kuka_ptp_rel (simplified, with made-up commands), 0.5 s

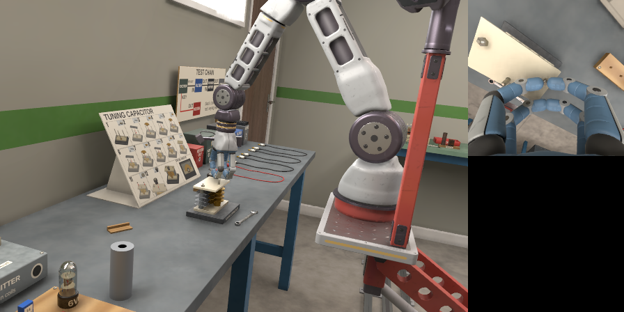R joints 10 27 126 1 26 44, 677 -72 93, 1 0 -100, 58 -81 1, 4, tips 19 -11 130, 18 10 131, -18 6 130, -18 -6 130. Torso joints 482. Base. Camera 281 1070 442, 29 -93 -22, -94 -32 9

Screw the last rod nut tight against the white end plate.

PTP_REL {A1 -1.54, A2 -0.23, A3 0.54, A4 -0.34, A5 -0.11, A6 39.01}
GRIP(0.0)
SET_index({index_x 0.0, index_y 1.9, index_z 1.0})
SET_middle({middle_x 0.0, middle_y 1.1, middle_z 0.6})
SET_ring({ring_x 0.0, ring_y -1.3, ring_z 0.6})
